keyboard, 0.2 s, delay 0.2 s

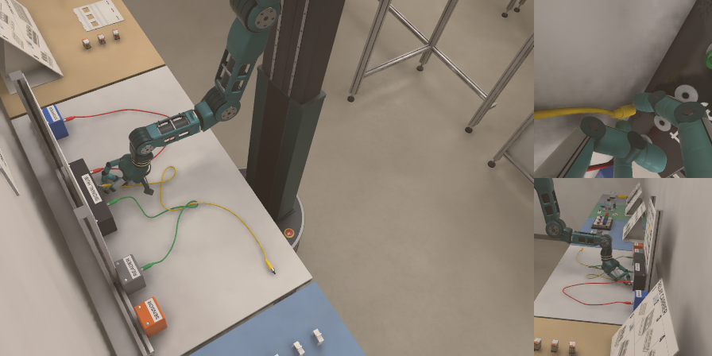R -377 1387 837, -73 65 -20, -63 -76 -18, 33, tips 0 30 106, 19 11 153, -19 11 152. Base. Camera 2256, 8 84 54, 100 -10 0

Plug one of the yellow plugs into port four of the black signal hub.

> x8 index -6 -3 1 middle 5 -2 1
